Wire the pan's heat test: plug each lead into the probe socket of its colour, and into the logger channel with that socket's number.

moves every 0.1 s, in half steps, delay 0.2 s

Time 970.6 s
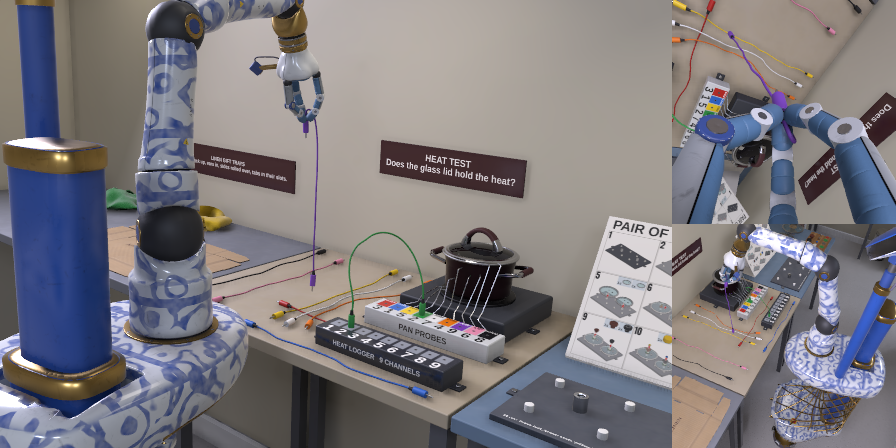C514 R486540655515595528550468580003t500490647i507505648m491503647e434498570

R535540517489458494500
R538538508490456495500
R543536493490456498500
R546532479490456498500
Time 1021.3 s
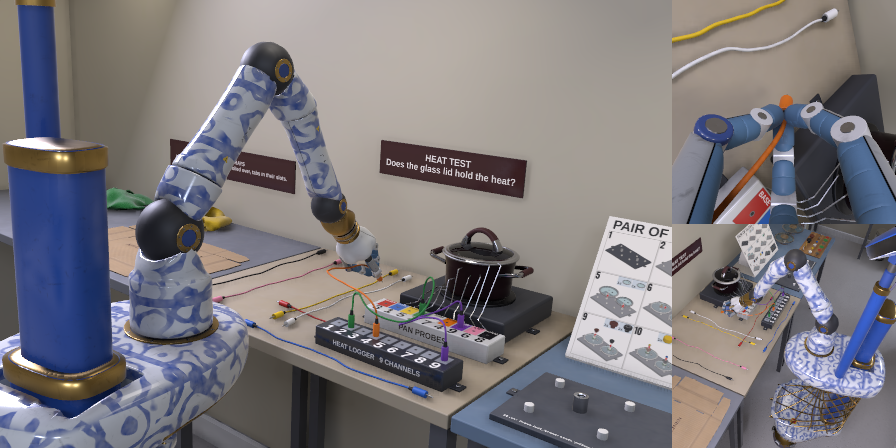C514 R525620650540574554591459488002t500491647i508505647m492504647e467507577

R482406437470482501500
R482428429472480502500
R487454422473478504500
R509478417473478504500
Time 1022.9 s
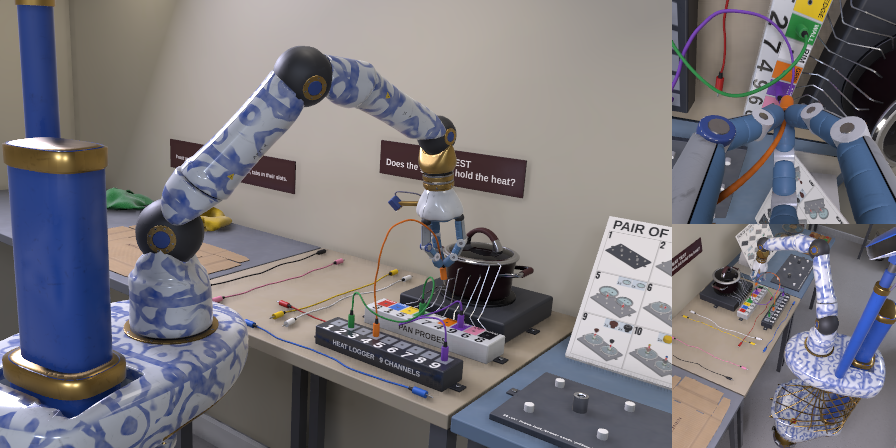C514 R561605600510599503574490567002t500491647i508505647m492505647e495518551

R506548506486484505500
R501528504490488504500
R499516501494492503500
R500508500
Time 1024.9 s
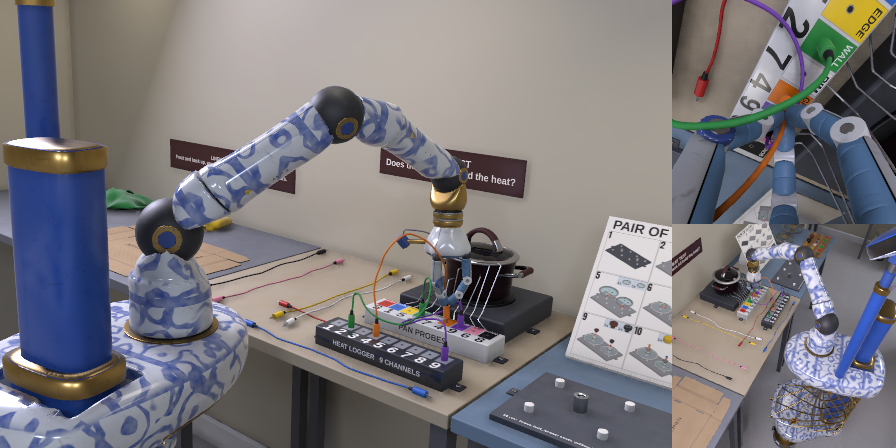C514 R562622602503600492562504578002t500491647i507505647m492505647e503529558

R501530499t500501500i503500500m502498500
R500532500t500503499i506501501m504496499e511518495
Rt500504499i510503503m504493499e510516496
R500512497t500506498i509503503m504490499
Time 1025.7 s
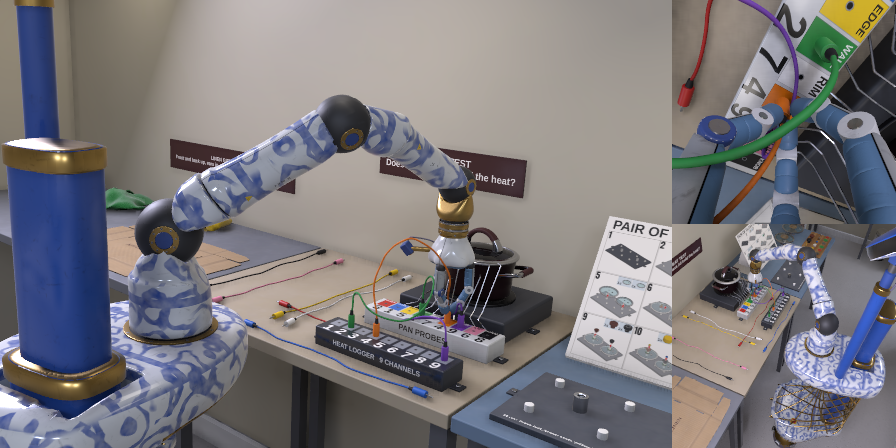C514 R563626602501600500562500578008t500490648i515506648m493507648e505532554

hold
hold
Rt500496499i501501500m495501497
R500496497t500495499m493501497
R500490497t500494498m493501496
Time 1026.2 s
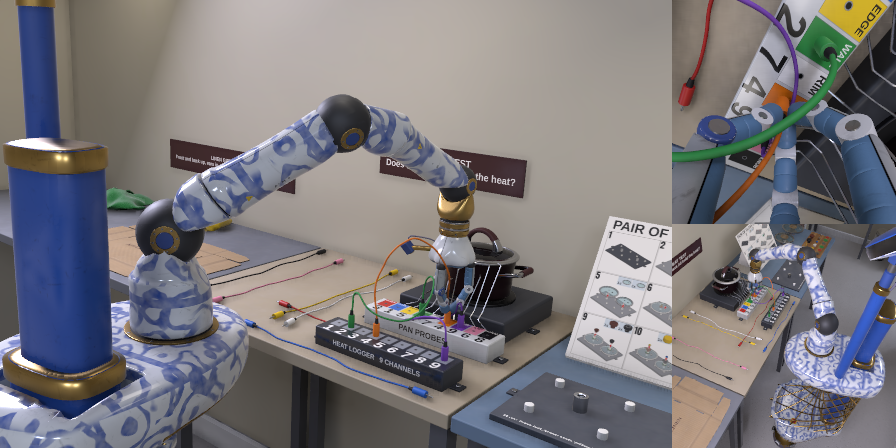C514 R563626602500600500562500578006t500490648i511506647m492506648e505532554

R500478500t500497499i501501500m494501498
R499458501m495501500
R494436500t500501501
R486414502m499500502
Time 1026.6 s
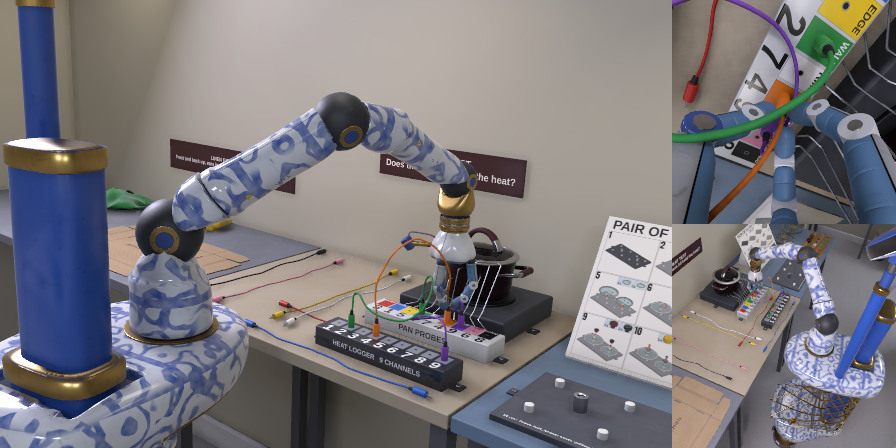C514 R563621602500600500562500578014t500485646i512507647m486507644e503530554

R477400505500498500500m502500502
R469392508m503499501
R462392509501496501500
R444408514e454454489
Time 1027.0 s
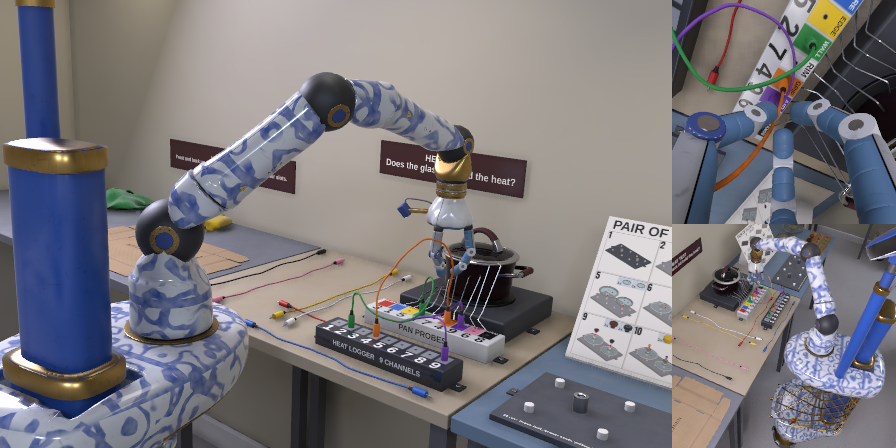C514 R558601603501600500562500579014t500486647i512507647m486508647e496520553

R426432518500496500500
R403462523
R385486527501498501500
R378498528501498501500
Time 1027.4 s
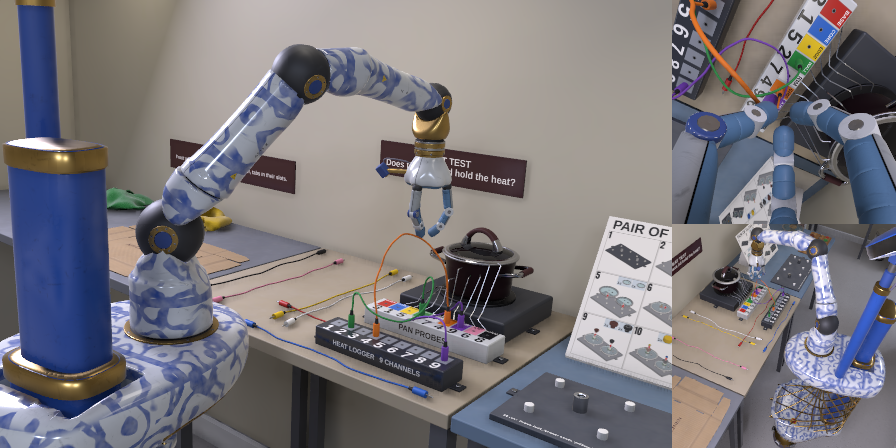C514 R546586606501600501560499580013t500486647i512507647m487507646e487512551

R378504528501496501500
R385520527
R393540524501498501500
R409566520501496501500e476492506
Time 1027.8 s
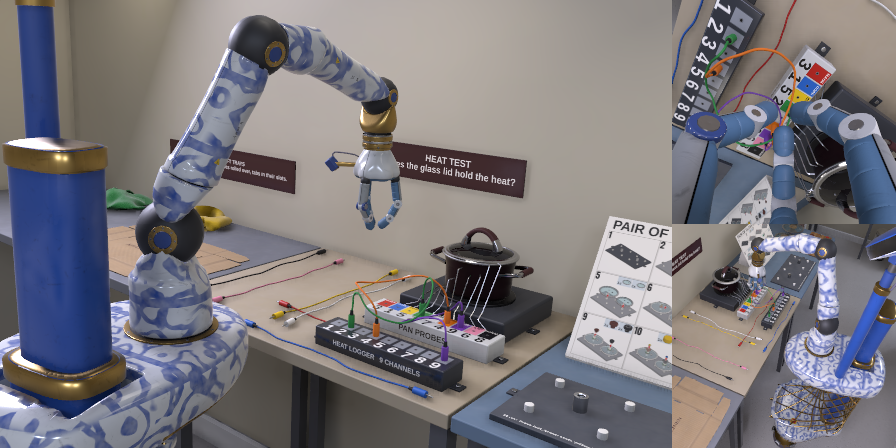C514 R518587612502600501558498582013t500486647i512507647m488507646e467500551

R420586518e501502510
R427600516501496501500e518508516
R429602518
R432602515501496499500
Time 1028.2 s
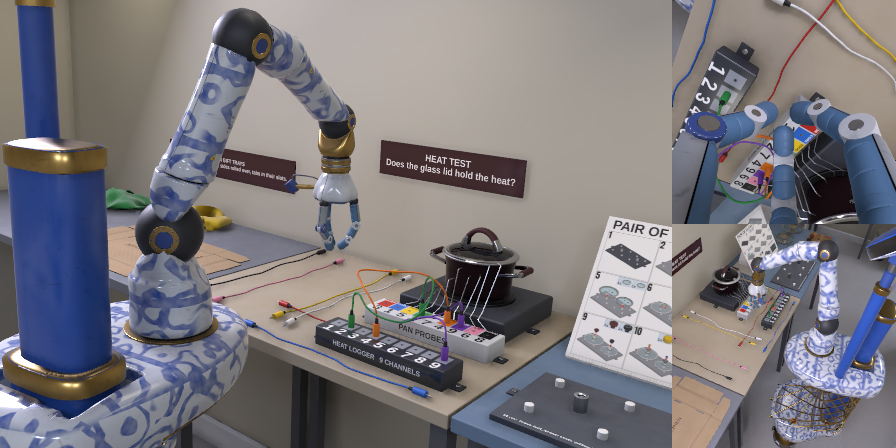C514 R502602616502600502556498583013t500486647i512507647m488507646e464499553

R439598514501496499500
R452586510
R467572506503498500500
R483550502503496500500
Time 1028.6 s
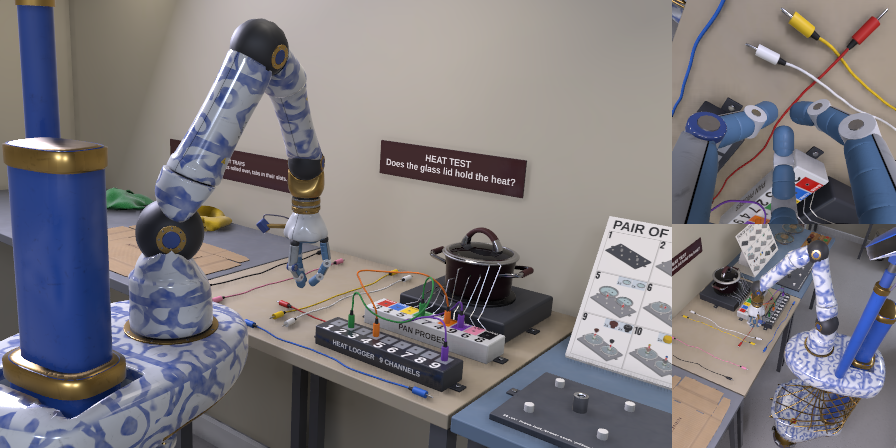C514 R487625619502600502554497584012t500486647i512507647m488507646e471504563

R493528501
R500510500
R500502500
hold
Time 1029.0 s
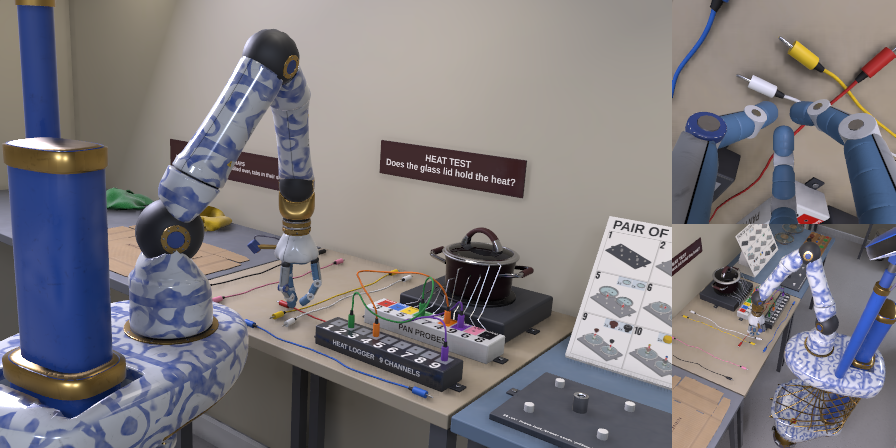C514 R484633620502600503552496585012t500486647i512507647m488507646e474506567

hold
Rt500490500i504502500m496503500
Rt500480500
Rt500480500i504502500
Rt500477500
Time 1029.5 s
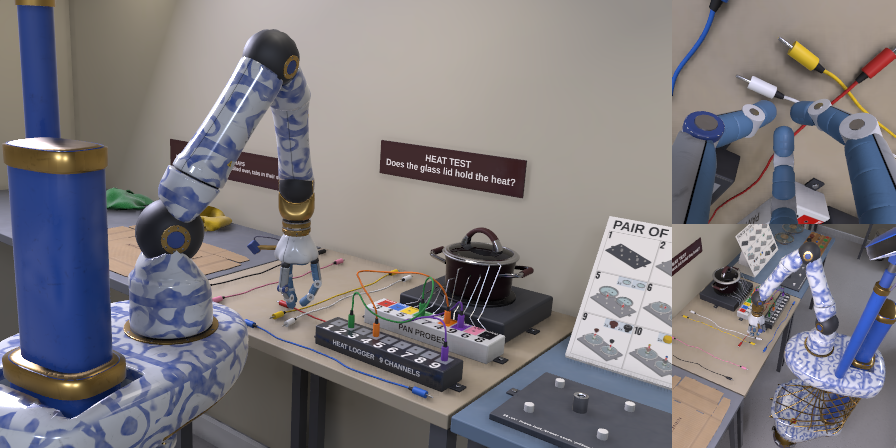C514 R485633620502600503552496585021t500477647i514508647m485508646e474507567

Rt500484500
hold
hold
hold
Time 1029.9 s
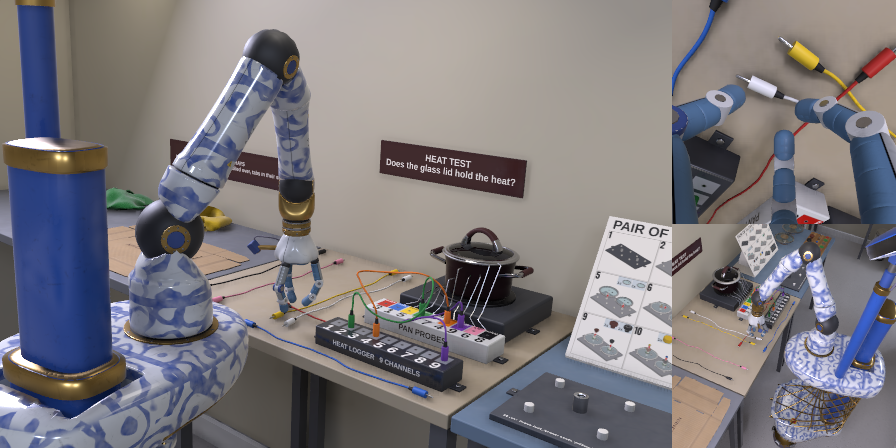C514 R485633620502600503552496585039t500456647i516509647m484510646e474507567

hold
R500514500500498500500
R499526501500496500500
R499534501500496500500
R499534501500496500500
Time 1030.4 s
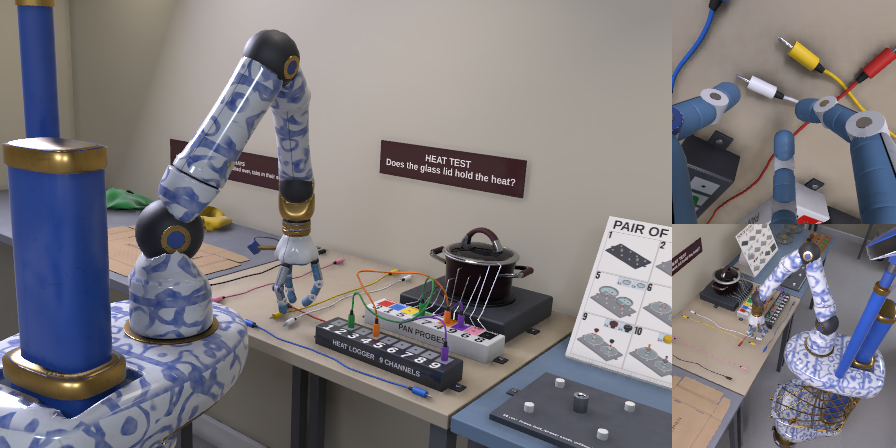C514 R485635620502600503552496586040t500454647i516509647m484510646e475508569

R497528500
R500516500
R500508500t500500499
Rt500499499
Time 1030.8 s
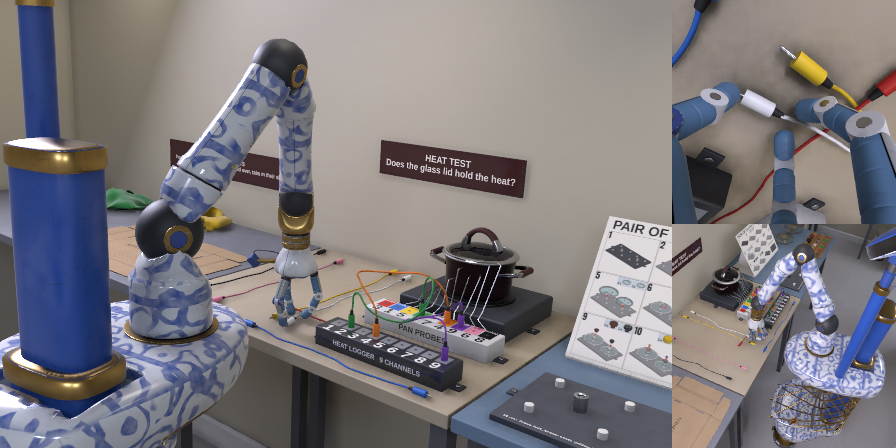C514 R484641620502600503550496587040t500453647i516509647m484510646e477510572

hold
hold
Rt500498500i492495500m508495500
Rt500500501i491495500m509494500
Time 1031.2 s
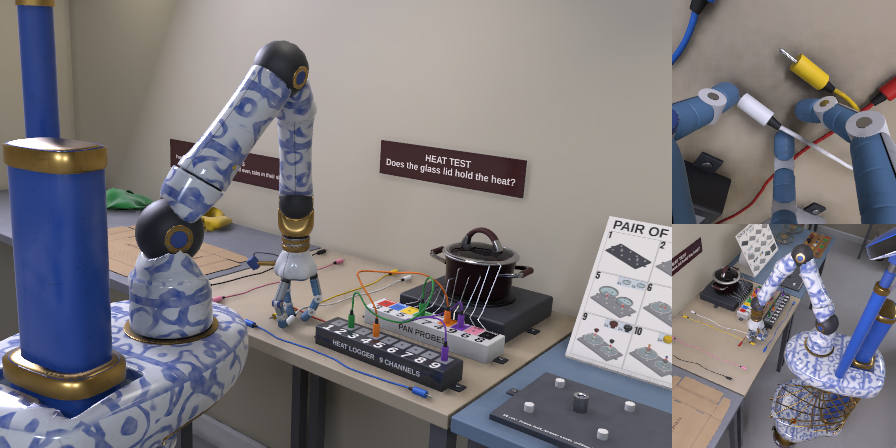C514 R484642620502600503550497587041t500453646i516509647m484510646e478511573

Rt500501502
Rt500503502
Rt500503502
Rt500503501i499499500
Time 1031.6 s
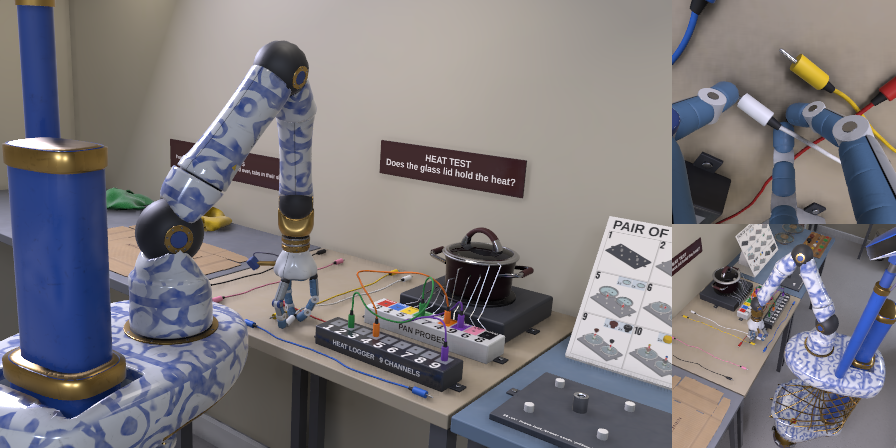C514 R484641620502600503550497587028t500453647i508505647m492504647e478511573

Rt500503500m501500500
Rt500502499
Rt500502498m502500500
Rt500501497
Rt500500497
Rm501500500
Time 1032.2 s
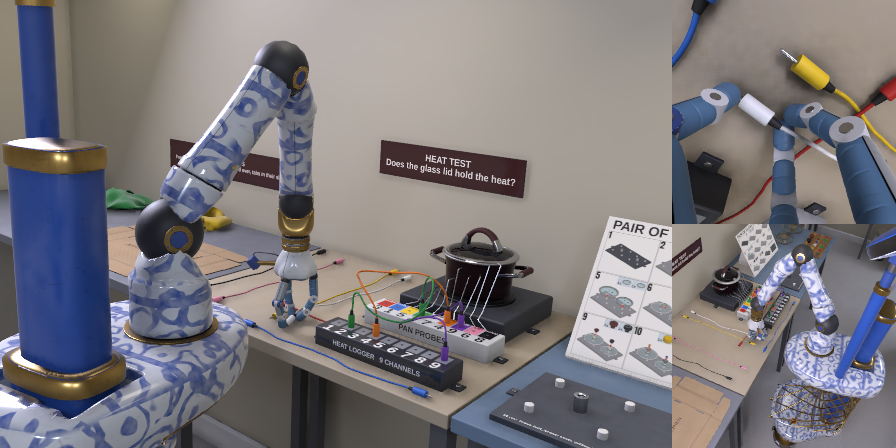C514 R484642620502600503550497587026t500455646i508504647m493504647e478511573

Rt500497500
R500498500497500500500t500498502m500500499
R503496503480500511500e534524504
R506494506461500523500t500500502
